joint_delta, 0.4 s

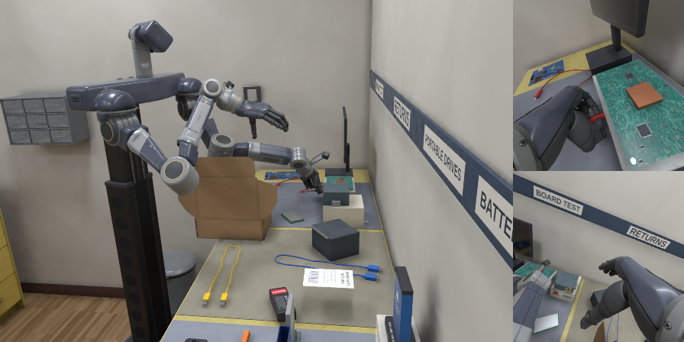R joints 11 69 -47 109 33 -94 58, 506 34 372, 24 38 -89, 94 13 31, 96, tips 15 -12 123, 21 106 124, 4 106 125, -13 107 122, -28 104 102. L joints -33 65 94 64 -108 -51 99, 582 365 37, 34 12 -93, 31 -95 0, 1, tips 18 -34 106, 19 -55 108, 6 -45 63, -10 -43 56, -22 -42 51. Torso joints 674. Base. Camera 1058 -1208 656, -42 86 -30, 90 42 -6

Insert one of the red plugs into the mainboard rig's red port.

L500500500500500499501505t500504501i500496500m500500500r500500500l500500500
